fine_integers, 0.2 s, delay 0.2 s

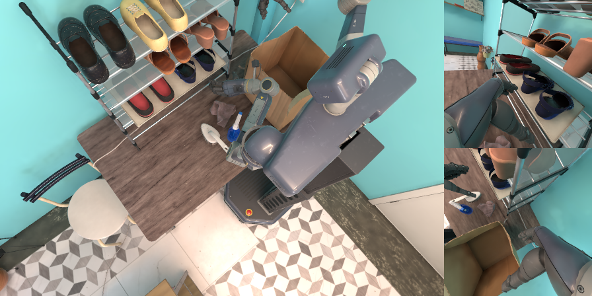R 497 -296 525, -59 -19 -78, 69 38 -61, 96, tips 15 -12 123, 21 105 124, 4 106 125, -13 107 122, -28 102 103. L 468 16 373, 79 -17 -59, -22 -97 -3, 96, tips 15 12 123, 21 -105 124, 4 -106 125, -13 -107 122, -28 -104 103. Base. Camera -4 494 1467, 20 -23 -95, -65 -76 5
49700,-29600,52548,-13777,-22278,6905,9600,1458,-1204,12302,2105,10541,12427,414,10629,12533,-1257,10679,12191,-2759,10236,10332,46826,1561,37340,27115,-3291,13883,9600,1480,1197,12306,2097,-10504,12443,387,-10624,12504,-1260,-10660,12178,-2808,-10382,10256,0,0,0

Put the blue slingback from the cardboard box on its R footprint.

49731,-29670,52519,-13779,-22284,6900,9600,1465,-1204,12307,2094,10525,12459,419,10648,12530,-1250,10674,12195,-2836,10492,10168,44349,2305,37972,26825,-4137,13796,9600,1488,1204,12307,2091,-10578,12441,392,-10658,12498,-1254,-10650,12169,-2770,-10361,10278,1,-5,0
